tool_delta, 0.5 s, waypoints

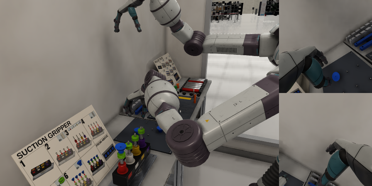R -70 89 1227, 0 100 0, -91 0 42, 119, tips 21 -14 152, 30 130 154, 6 130 155. L -36 536 1064, -2 100 0, 91 2 -42, 54, tips 22 -21 153, 34 -95 154, 9 -95 155. Base. Camera 670, -1 36 93, 100 4 0

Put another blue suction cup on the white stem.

R501499500 L507501595501500500501t500500500i500501500m500500500 B500500500
